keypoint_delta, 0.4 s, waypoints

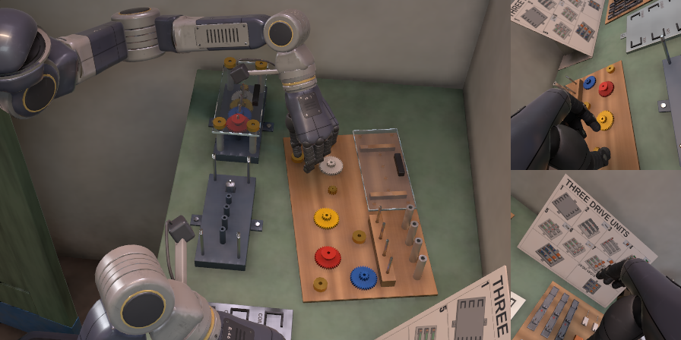R 4 861 395, 0 100 0, 100 0 -9, 96, tips 15 -12 123, 21 106 124, 4 106 125, -13 107 122, -28 104 102. L 98 1061 906, 0 100 -1, -41 1 91, 12, tips 15 -28 124, 15 -67 125, 7 -43 74, -10 -40 66, -21 -39 60. Base. Camera 1166, 1 77 64, 100 -1 0

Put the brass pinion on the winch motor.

R500500500500500500500499500 L557536500490500504508500504t500500500i500500500m500500499r500500500l500500500 B500500500
